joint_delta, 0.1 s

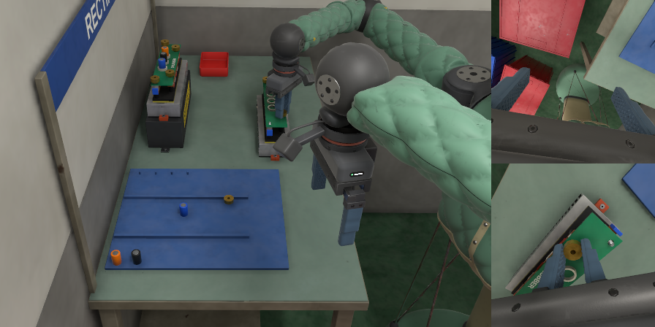R joints 83 88 -70 135 -81 99 94, 488 -449 119, 0 0 -100, 73 68 0, 22. L joints 134 50 -104 114 -56 97 -117, 606 208 368, 0 0 -100, 0 -100 0, 110. Torso joints 510. Base. Camera 853 729 876, -17 -77 -61, -98 21 2

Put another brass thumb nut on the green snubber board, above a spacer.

R489499510499501500775478 B500500500
